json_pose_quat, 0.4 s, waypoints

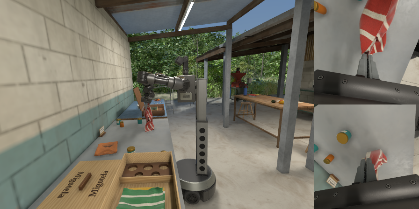R 501 -85 271, 12 18 -98, -99 -4 -13, 2. L 487 125 257, 17 -10 -98, -98 -14 -15, 2. Base. Camera 25 1670 602, 21 -96 -19, -98 -20 -5
{"right": {"position": [0.501, -0.085, 0.271], "rotation": [0.106, -0.722, 0.684, 0.017], "gripper": 0.002}, "left": {"position": [0.487, 0.125, 0.257], "rotation": [0.016, -0.749, 0.655, -0.098], "gripper": 0.002}, "base": [0.000, 0.000, 0.000]}

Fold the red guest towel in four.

{"right": {"position": [0.503, -0.077, 0.321], "rotation": [0.119, -0.745, 0.656, -0.017]}, "left": {"position": [0.478, 0.149, 0.318], "rotation": [0.030, -0.737, 0.665, -0.121], "gripper": 0.000}, "base": [0.000, 0.000, -0.001]}
